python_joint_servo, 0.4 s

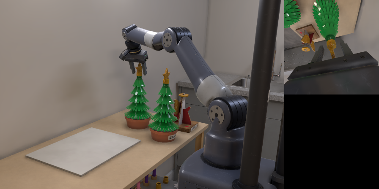R joints 24 58 27 -23 83 62, 642 -358 295, 3 -44 -90, 100 7 0, 56. Torso joints 566. Base. Camera -239 1067 588, 50 -83 -24, -85 -52 3
arm.servo_j([0.425, 1.007, 0.463, -0.400, 1.449, 1.083])
arm.gripper.move(0.056)
torso.move(0.566)
base.move(0.000, 0.000, 0.000)

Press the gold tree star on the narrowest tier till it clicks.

arm.servo_j([0.392, 0.958, 0.509, -0.406, 1.463, 1.113])
